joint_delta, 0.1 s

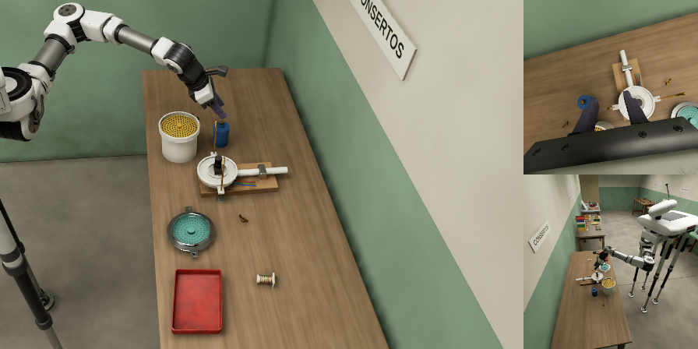R joints -52 101 82 115 102 69 -47, 790 -98 268, 53 -19 -83, -36 -93 -1, 44. Torso joints 675. Base. Camera 182 -1041 1200, 45 52 -73, 83 -54 13

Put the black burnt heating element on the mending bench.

R496484517596639467371500 B500500500
